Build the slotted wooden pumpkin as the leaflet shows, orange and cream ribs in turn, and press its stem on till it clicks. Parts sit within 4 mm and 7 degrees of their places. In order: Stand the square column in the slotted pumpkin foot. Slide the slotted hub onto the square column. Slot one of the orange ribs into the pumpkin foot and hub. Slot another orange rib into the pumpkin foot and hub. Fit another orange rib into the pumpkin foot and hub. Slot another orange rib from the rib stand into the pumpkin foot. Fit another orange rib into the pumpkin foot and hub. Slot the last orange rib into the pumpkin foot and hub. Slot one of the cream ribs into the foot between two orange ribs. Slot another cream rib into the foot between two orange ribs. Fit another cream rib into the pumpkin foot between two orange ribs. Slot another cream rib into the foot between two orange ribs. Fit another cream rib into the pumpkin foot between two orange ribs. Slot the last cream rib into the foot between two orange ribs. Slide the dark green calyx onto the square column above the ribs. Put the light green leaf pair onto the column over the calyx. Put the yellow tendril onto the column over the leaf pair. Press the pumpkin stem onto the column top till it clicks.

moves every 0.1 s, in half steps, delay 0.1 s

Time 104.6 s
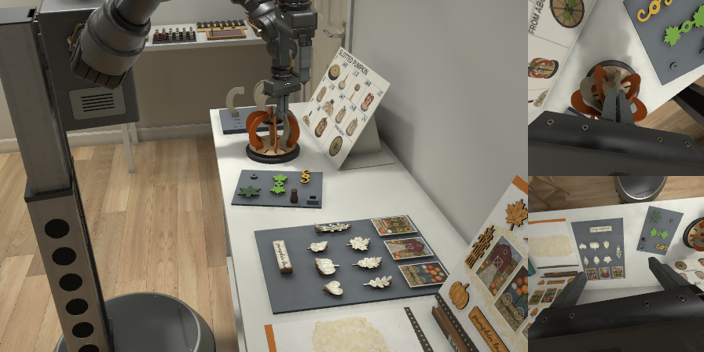C529 R513587522500600500470500595110e472512475 L509660636500600500421500439003e465557667

hold
L500504500
L502508499e502516504
L502512499e503522505
L500512500e503522505
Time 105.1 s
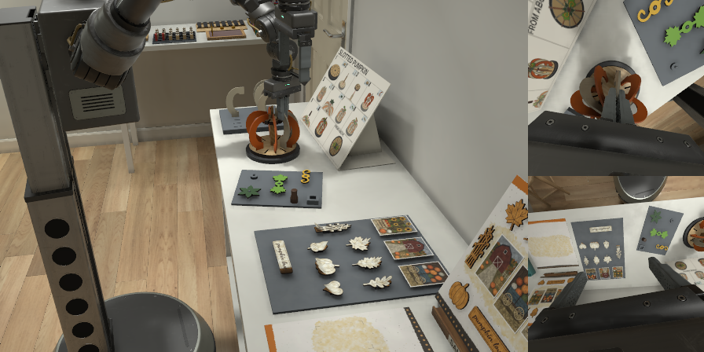C529 R513587522500600500470500595110e472512475 L510661636500600500421500439003e465558667

L498512501
L498510501500498500500
L500510500
L500510500
L500512500
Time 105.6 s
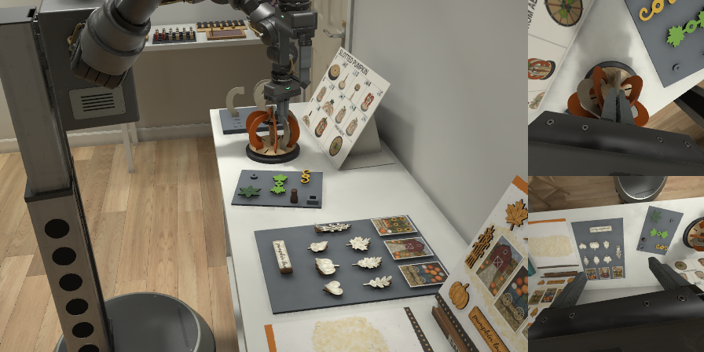C529 R513587522500600500470500595110e472512475 L510664636500600500421500438003e466562667

L500510500
L500506500
hold
hold
L498500501500500500514
hold
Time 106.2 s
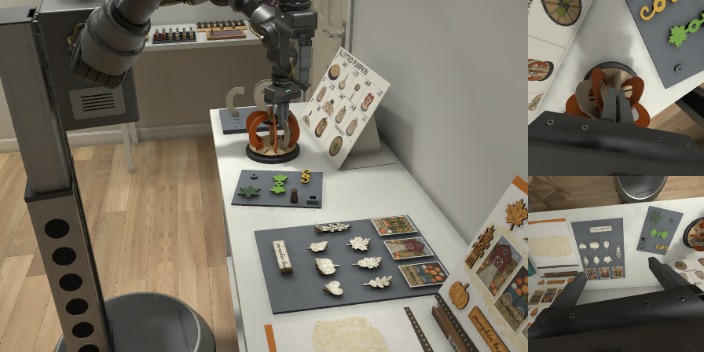C529 R513587522500600500470500595110e472512475 L510665636500600500421500438003e466564667

hold
L500500500
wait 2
L500480500
L499456503
L497426517500492500500
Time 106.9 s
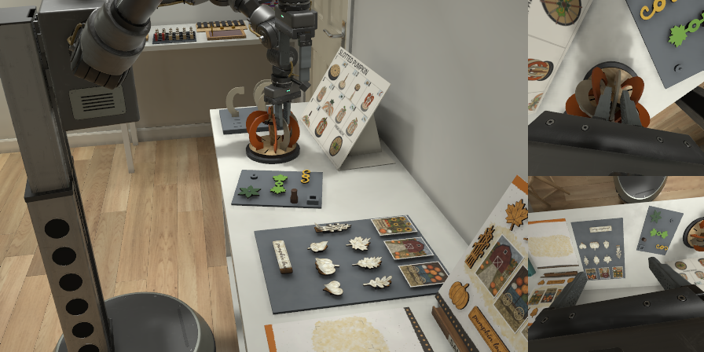C529 R513587522500600500470500595110e472512475 L510665636500600500421500438017e466563667

L492414539500482500500
L485434576500466500500
L478468608500452500500
L476492626498442501500
L475500629498442501500
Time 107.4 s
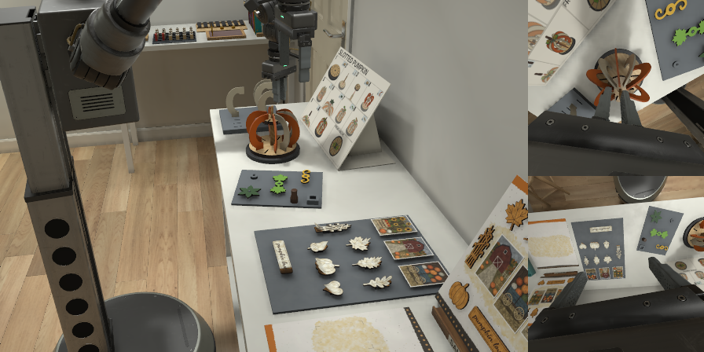C529 R513587522500600500470500595110e472512475 L507649650501600500436500423017e459553680

L473502626501442502500
L474500623501442502503e453504569
L475498625500442500500e451504565
L476502622500444500500
L477518615500448500500
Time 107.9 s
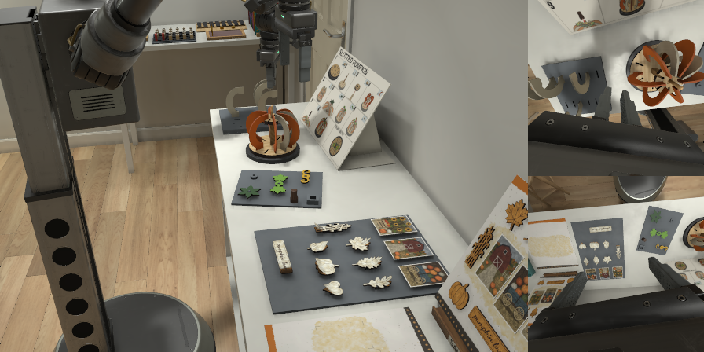C529 R513587522500600500470500595110e472512475 L500649682500600499483499402020e447554700

L480534598501454502500
L488542563503470501500
L495542527502486499500
L500526504
L500510500
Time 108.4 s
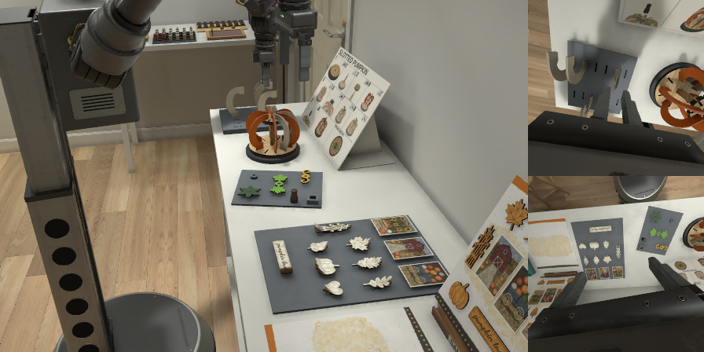C529 R513586523500600500470500595110e472512475 L496657702500600500515500401020e440561709

hold
hold
hold
L502512499
L503526496
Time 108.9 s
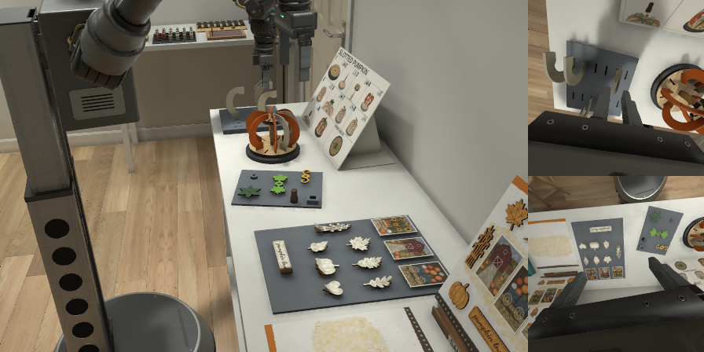C529 R513586523500600500470500595110e472512475 L496658702500600500515500401020e440562709

L501534497
L500534500
L500532500
L500530500
L500518500
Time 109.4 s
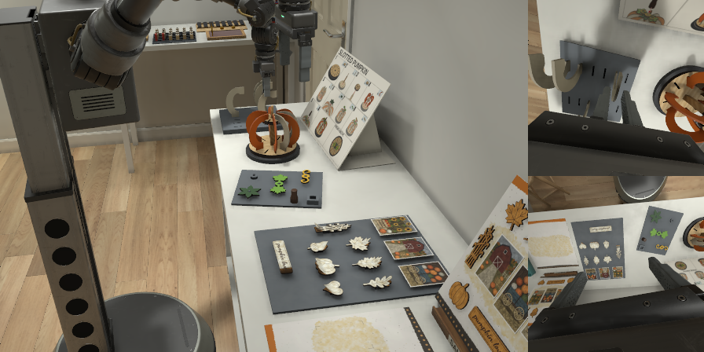C529 R513587522500600500470500595110e472512475 L496666702500600500515500401020e442567708

hold
hold
L497500499500500500480
hold
L500500500
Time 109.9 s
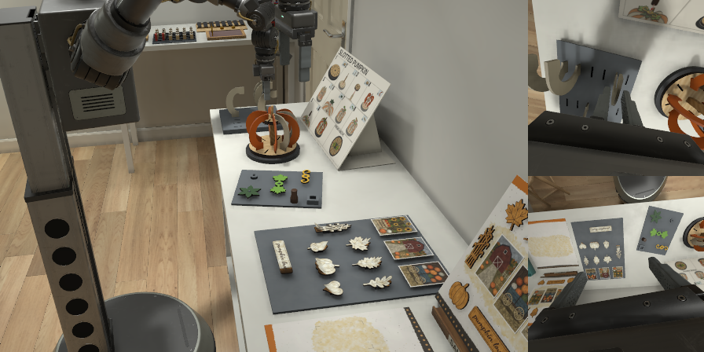C529 R513587522500600500470500595110e472512475 L496668702500600500515500401020e442569708

hold
hold
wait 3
L500482500
L500462500
L500432500
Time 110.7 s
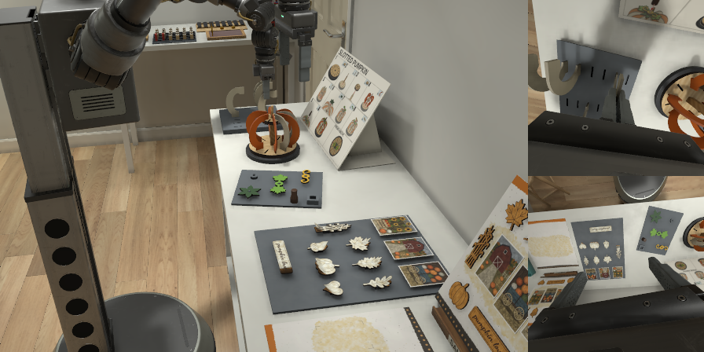C529 R513587522500600500470500595110e472512475 L496667702500600500515500401003e442568708

L500406500
L500384500e487422495
L499372498
L499372487501496502500
L499380470501488502500
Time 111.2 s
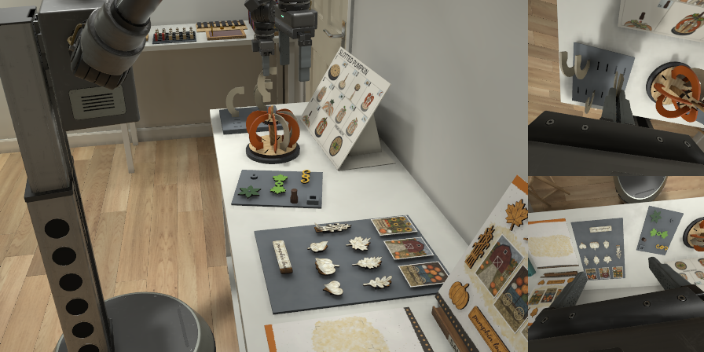C529 R513586522500600500470500595110e472512475 L497643702501600500515500401003e438552708

L501416431499470503500e503442470
L499458394499454503500e514462465
L499486372500444500500e526470457
L500496368500442500500e530482455
L500500368498442501500e537490452
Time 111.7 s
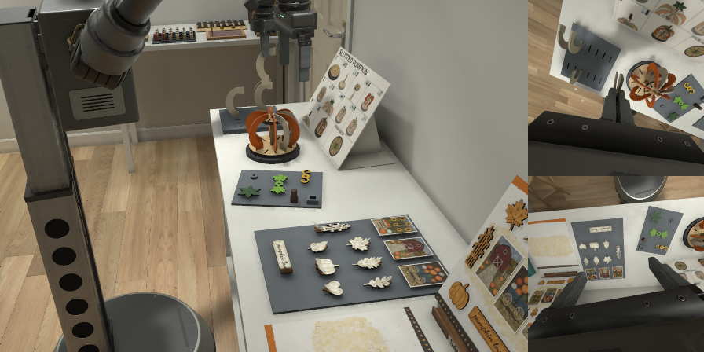C529 R513587522500600500470500595110e472512475 L496625683500600500543500410003e440540701

L499502366498442501500e541490441
L500500368500442500500e542488434
L498504368500442500500e543498431
L498524377498446501500
L499548394498452501500
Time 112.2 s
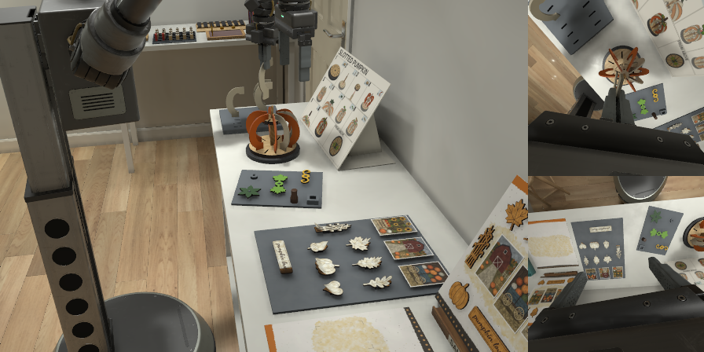C529 R513587522500600500470500595110e472512475 L496625649500600501581500441003e450537686

L500586434500468500500
L501614473499486498500
L499624498
L499610503
L499584503
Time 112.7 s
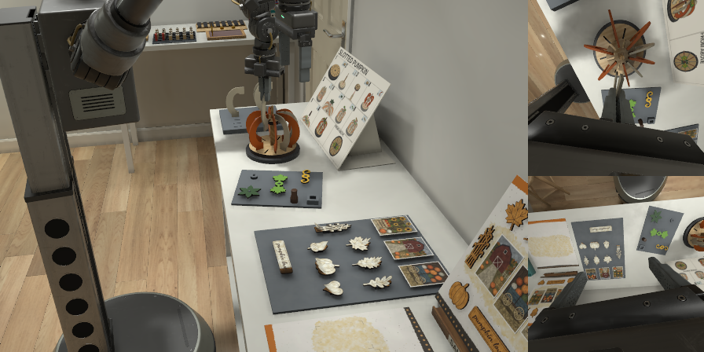C529 R513587522500600500470500595110e472512475 L496647634500600500592500462003e460553678

L500554500
L500526500
L500508500500500500500
hold
L498500501
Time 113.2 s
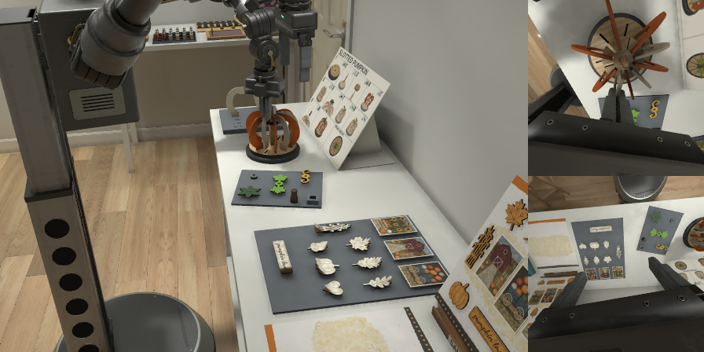C529 R513587522500600500470500595110e472512475 L496660634500600500592500462003e462563677

hold
L500502500
L500506500500498500500
L499510503
L499512503
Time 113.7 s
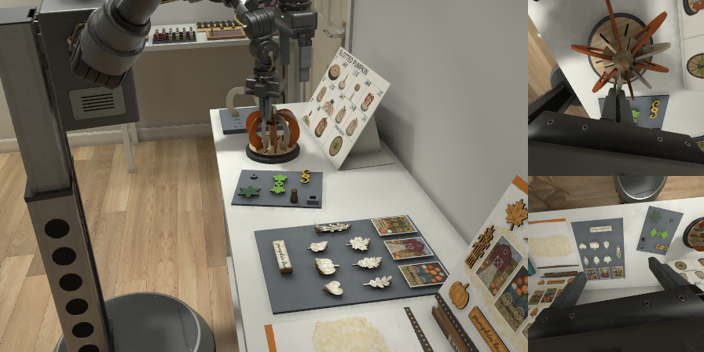C529 R513587522500600500470500595110e472512475 L496660634500600500593500462003e462563677

L499512503
L500512500
L499510498
L499510498
L500510500
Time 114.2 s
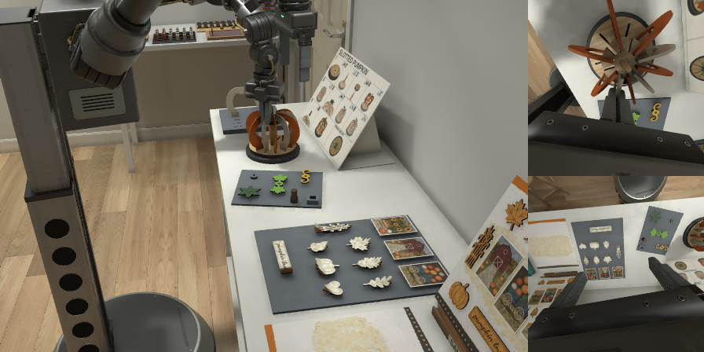C529 R513587522500600500470500595110e472512475 L496663635500600500593500463003e463566678

L500512500
L500510500
hold
hold
L500500500500500500514
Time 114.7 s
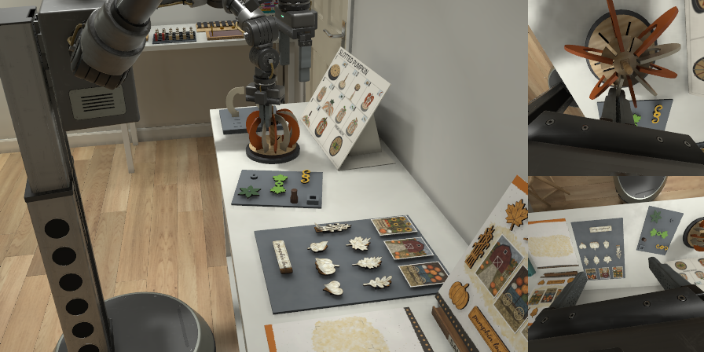C529 R513587522500600500470500595110e472512475 L496666635500600500593500463003e463567677

hold
hold
hold
hold
hold
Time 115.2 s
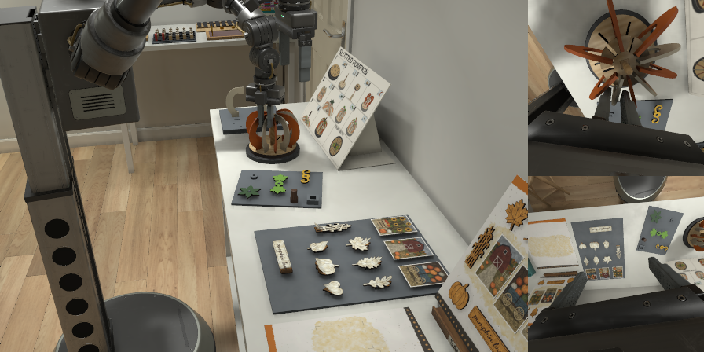C529 R513587522500600500470500595110e472512475 L496666635500600500593500463017e463567677

hold
L498478501
L497454504500502500500
L493424519500508500500
L484414541500516500500
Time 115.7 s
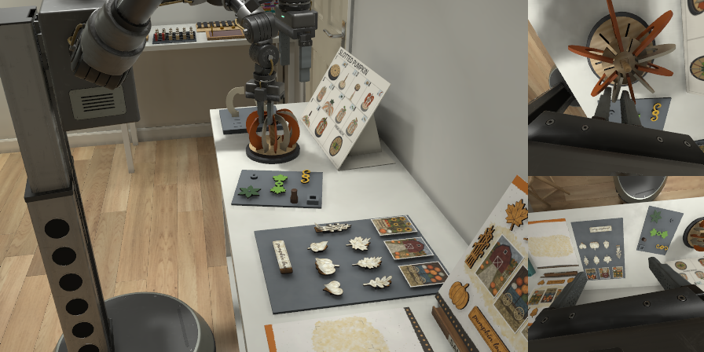C529 R513587522500600500470500595110e472512475 L496662635500600500593500462017e462564678

L472434577500528500500
L460468607500540500500e443462585
L453494626501546502500e435480592
L453500626501546502500e431484588
L453500626500546500500e424490587
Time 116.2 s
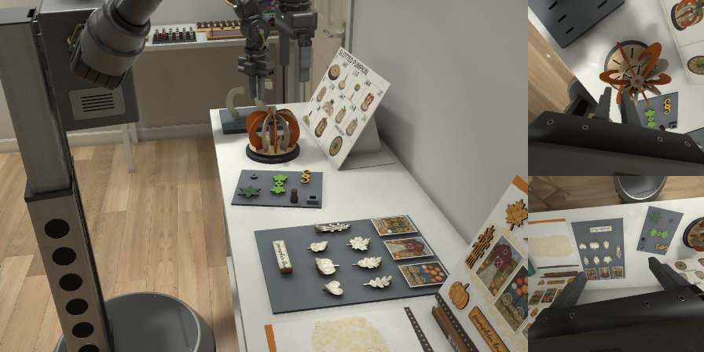C529 R513587522500600500470500595110e472512475 L489649655500600500579500439017e450553695

L454500623500546500500e422490579
L453500621500548500500
L454500623500548500503
L454500623500548500500e414516567
L455502625502546499500
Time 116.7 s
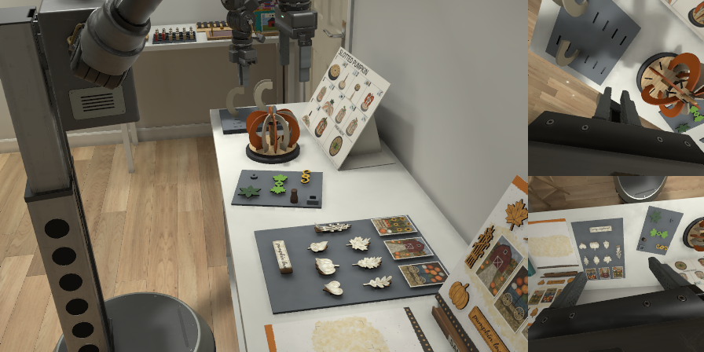C529 R513587522500600500470500595110e472512475 L477649686500600499549499413017e430551715

L457516615503544501500
L464530597503538501500e445534537
L476542562500526500500e469540523
L489544529500512500500e488534512
L500530509
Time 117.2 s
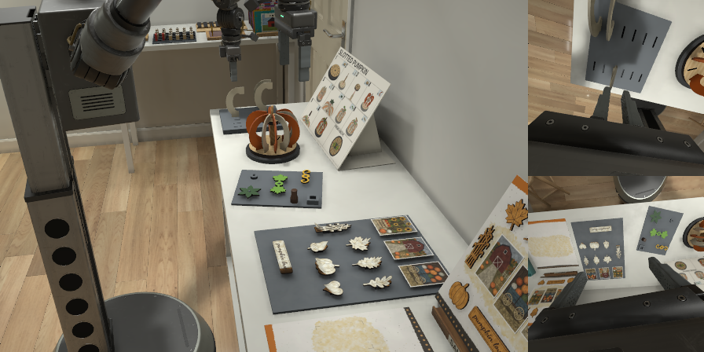C529 R513586522500600500470500595110e472512475 L467654712500600500517500401020e414559726

L500512500
hold
hold
hold
L502512499
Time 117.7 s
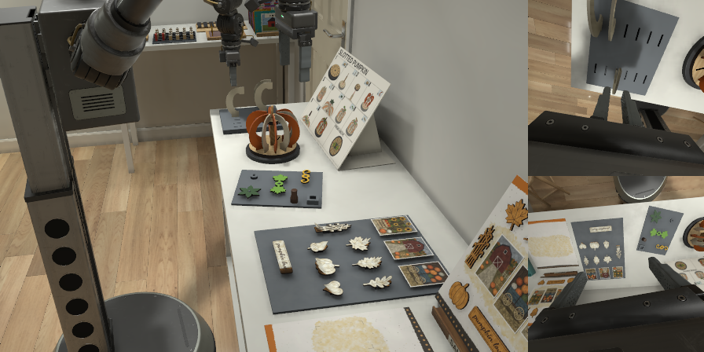C529 R513587522500600500470500595110e472512475 L467658713500600500515500401020e414561727

L502526499
L502534499e504528503
L500532500e500534504
L500530500
L498528501
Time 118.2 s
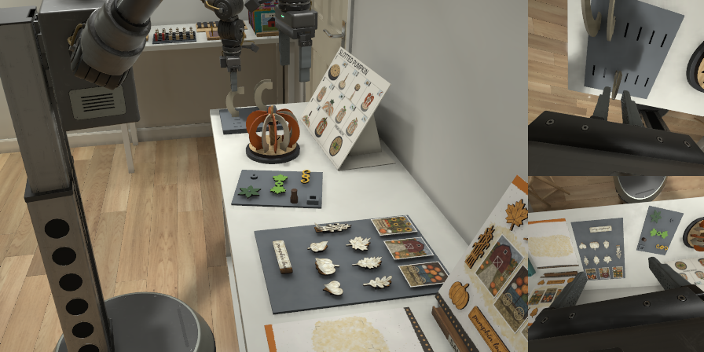C529 R513587522500600500470500595110e472512475 L467664713500600500515500401020e415566727

L500518500
hold
hold
L500498500500500500479
hold
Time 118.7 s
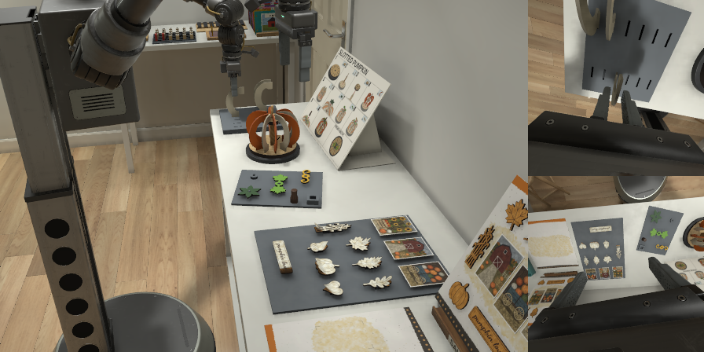C529 R513587522500600500470500595110e472512475 L467668713500600500515500401020e416569727

hold
hold
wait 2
L500484500
L500462500
L500430500
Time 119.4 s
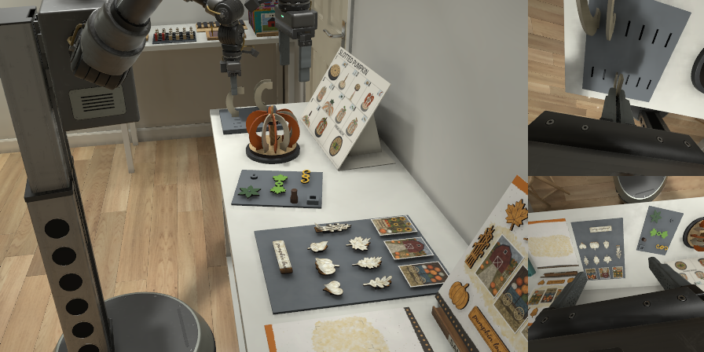C529 R513587522500600500470500595110e472512475 L467667713500600500515500401003e415568727

L499404498
L499380498
L501370497e484420490
L504370485e492402477
L510384464e504402467
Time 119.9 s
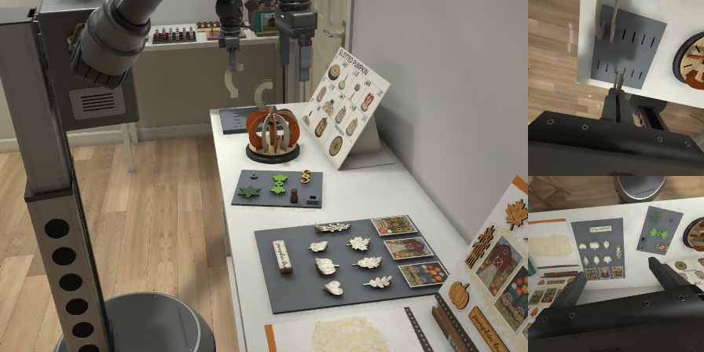C529 R513586523500600500470500595110e472512475 L467642713500600500515500401003e411555727

L522422425e529432462
L534460393e553460457
L539490376e571480453
L541498370500502500500e576484446
L541502370e578488441
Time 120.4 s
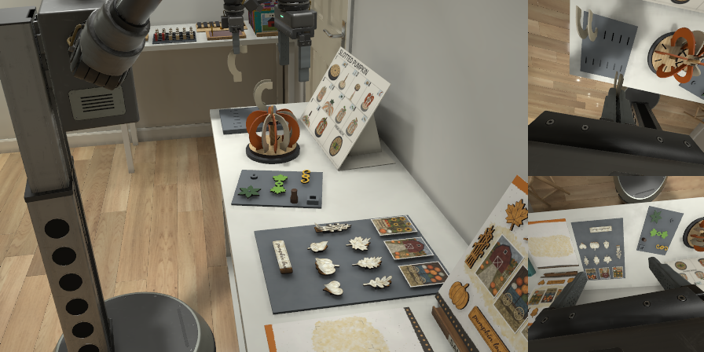C529 R513586522500600500470500595110e472512475 L473625693500600501515501401003e419539717

L539500371e579490434
L538500369e579492428
L539502371e576496422
L538520378498502501500e575510420
L533544392e572526424
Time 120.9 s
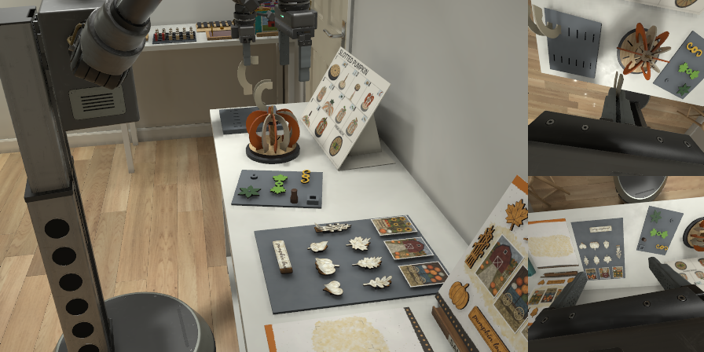C529 R513586522500600500470500595110e472512475 L483625661500600501514501401003e440537699

L522582430e559552452
L510612469499500498500e544574481
L501624497e531588501
L499616503e524588504
L500590504e517574503
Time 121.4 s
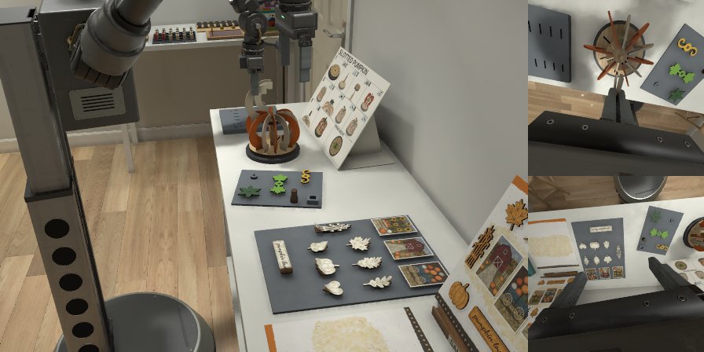C529 R513587522500600500470500595110e472512475 L488646645499600500514500401003e454550688

L500558500
L500528500
L498510501
hold
hold
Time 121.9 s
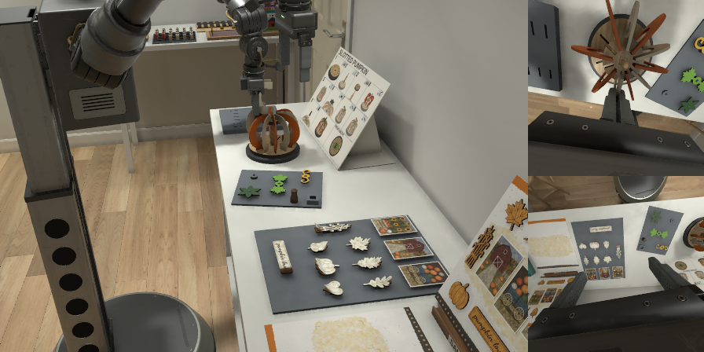C529 R513587522500600500470500595110e472512475 L488660645500600500514500401003e457562689

hold
hold
hold
L499502498
L501508497
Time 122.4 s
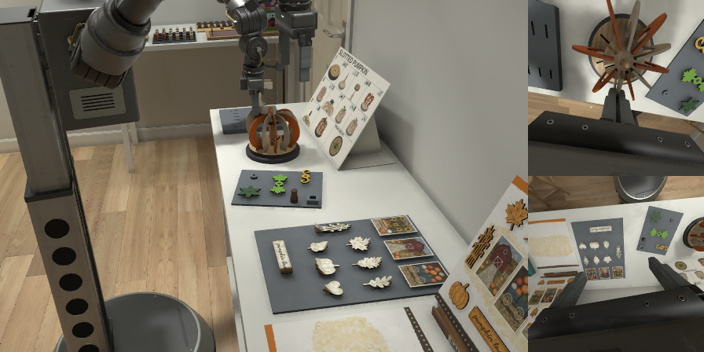C529 R513587522500600500470500595110e472512475 L488660645500600500514500401003e456562689

L502512499
L500512500
L500510500
L500510500
L500510500
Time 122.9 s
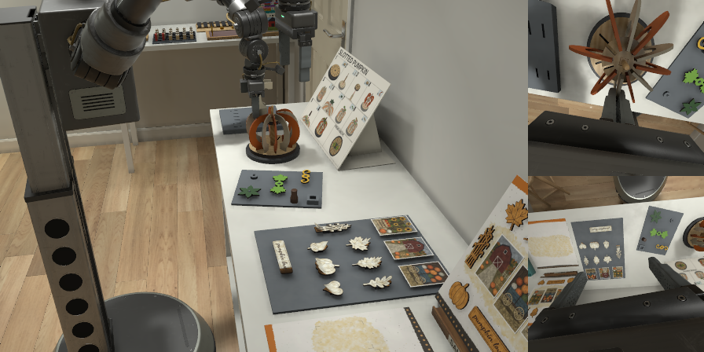C529 R513587522500600500470500595110e472512475 L488662645500600500514500401003e457563688

L497512499
L498512501
L500512500
hold
hold
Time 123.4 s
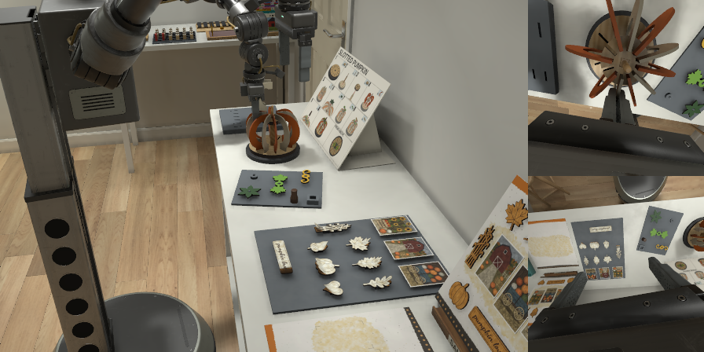C529 R513587522500600500470500595110e472512475 L488665645500600500514500401003e457566688

hold
L500500500500500500514
L500500500
hold
hold
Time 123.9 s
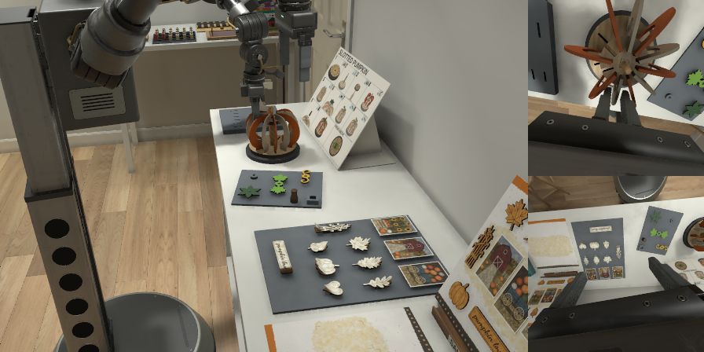C529 R513587522500600500470500595110e472512475 L488666645500600500514500401017e457566688

hold
hold
L500478500
L499456503
L501428517
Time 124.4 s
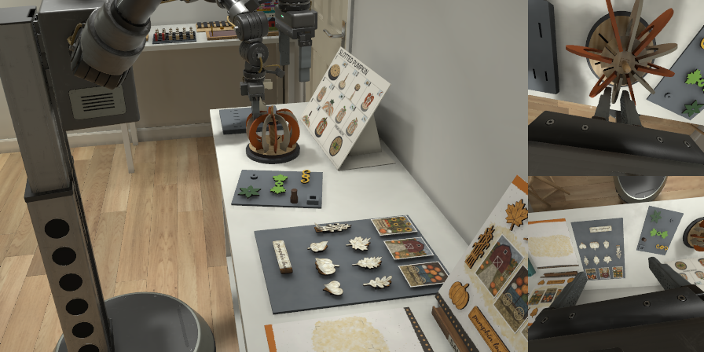C529 R513587522500600500470500595110e472512475 L488663645500600500514500401017e457565688

L501418539
L505434577
L505468608e450472559
L507492627e449490561
L509500628e451496556
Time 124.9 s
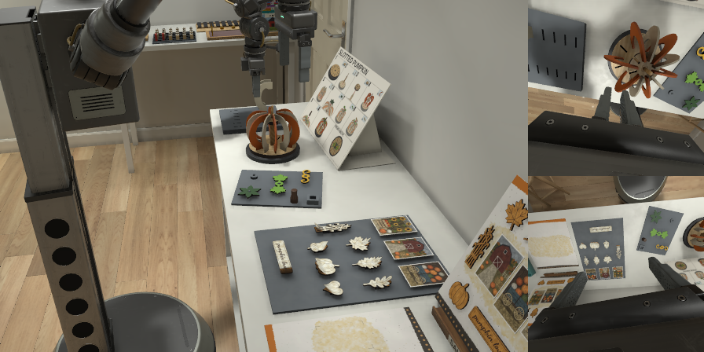C529 R513587522500600500470500595110e472512475 L489649662500600500514500401017e449554697

L508502629500498500500e455502550
L509500626e461502540
L509498626
L509498626
L508500629
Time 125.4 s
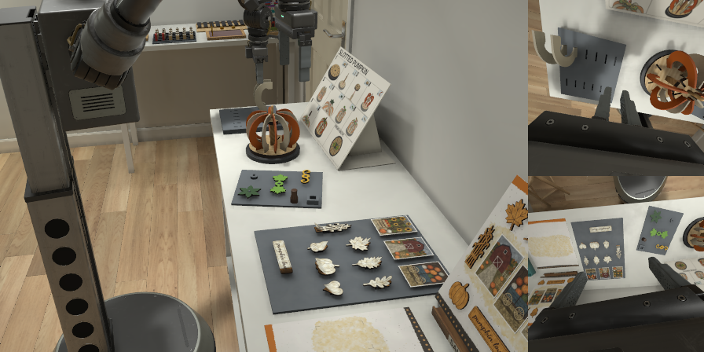C529 R513586522500600500470500595110e472512475 L491649694500600500514500401017e438554709

L509504626502498499503e486522518
L506518616e498530510
L506532597e506538504
L505542562e513542499
L502544528e509542500
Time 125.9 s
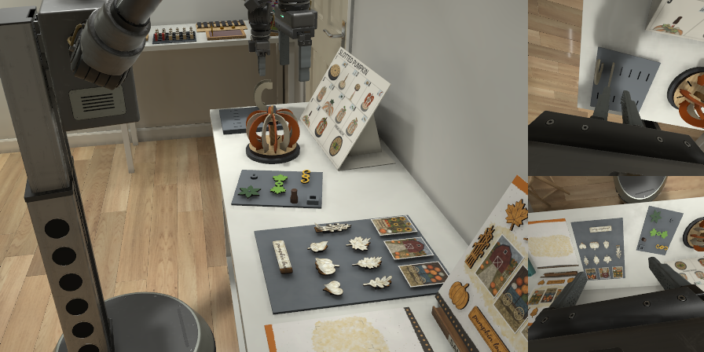C529 R513586523500600500470500595110e472512475 L493653723500600500515500401020e435560713

L503528505e502528504
hold
hold
L499500498
hold
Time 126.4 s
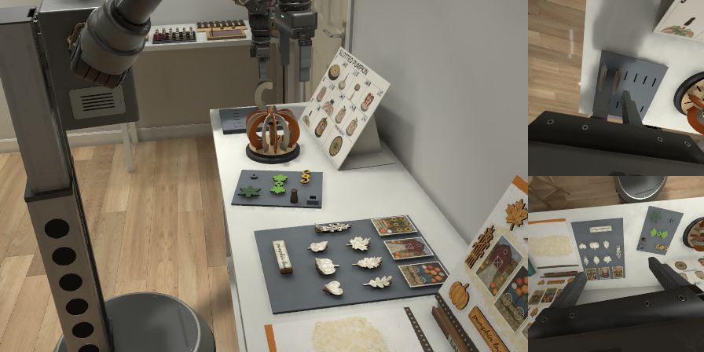C529 R513586522500600500470500595110e472512475 L493658725500600500515500401020e436566713

L499508498
L499520498498500501500
L499530498
L500534500
L500534500
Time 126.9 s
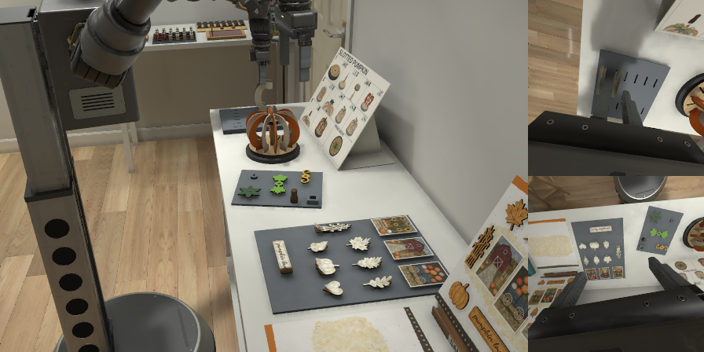C529 R513587522500600500470500595110e472512475 L493662725500600500515500401020e437568713

L498532501
L500522500
hold
hold
hold
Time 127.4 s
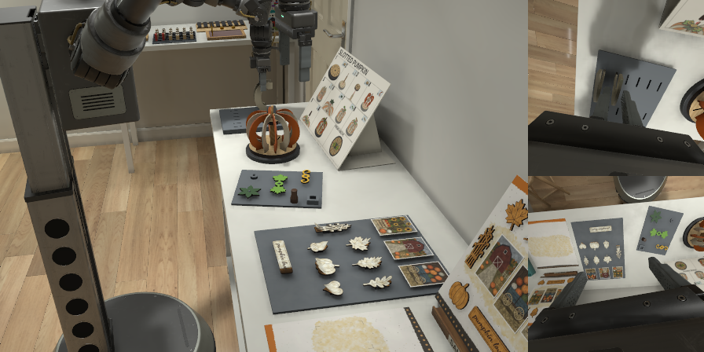C529 R513586522500600500470500595110e472512475 L493668725500600500515500401020e438572713

L500500500500500500480
hold
hold
hold
hold
hold
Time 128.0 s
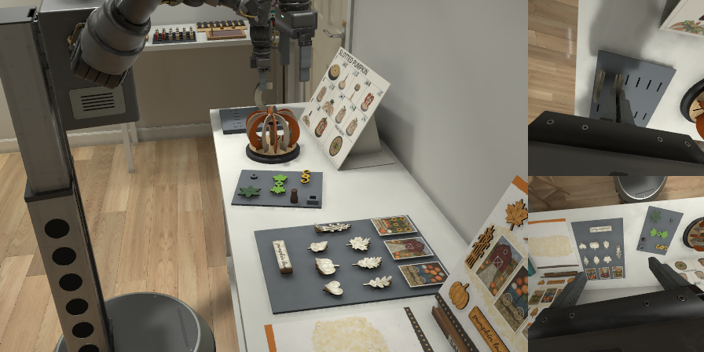C529 R513587522500600500470500595110e472512475 L493668725500600500515500401003e438573712

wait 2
L500482500
L500462500
L500432500
L499408498
L499384498
L498374496
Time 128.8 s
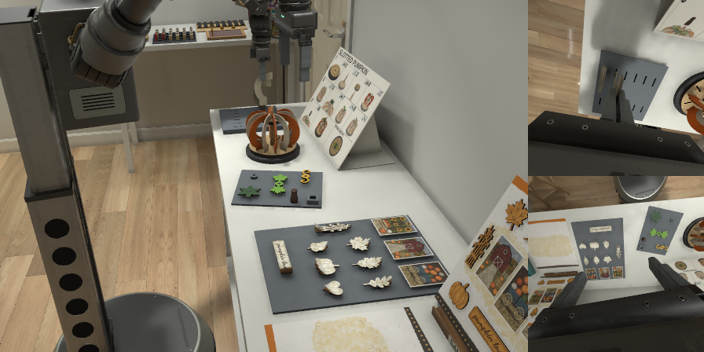C529 R513587523500600500470500595110e472512475 L493656725500600500515500401003e436565714

L499370489500506500500
L500380471501514502500e492416477
L499418432501530502500e493424477
L499456394501546502500e497446479
L499486372500558500500e503468483
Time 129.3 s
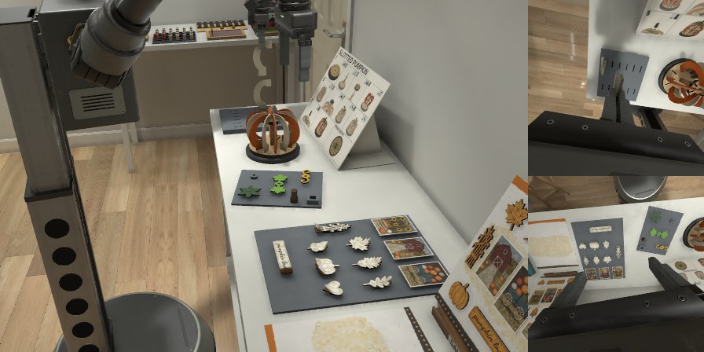C529 R513587523500600500470500595110e472512475 L493627719500600500505500400003e433545710

L501496367498560501500
L501500365498562501500
L500502368498560501500
L501502365498562501500
L500504369498560501500
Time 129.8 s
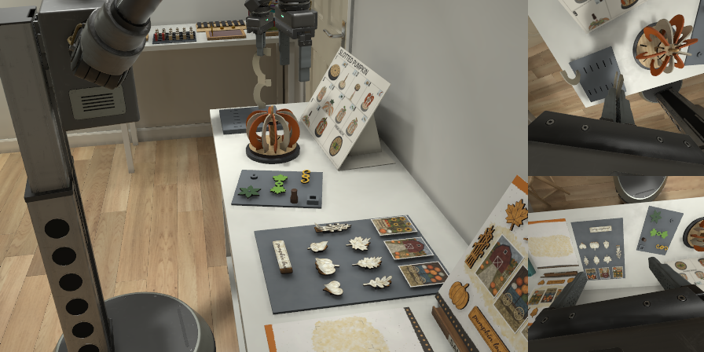C529 R513586523500600500470500595110e472512475 L493625686500600501455501411003e437539704

L499524377497556499500
L499550394499546498500e545516455
L500586434500530500500e544550472
L501612473
L501624497
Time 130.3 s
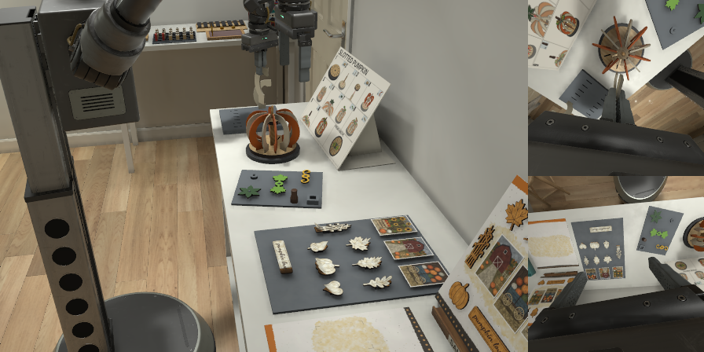C529 R513587522500600500470500595110e472512475 L493634658500600501422501438003e448542693

L500612504
L499586503
L499556498
L499526498
hold
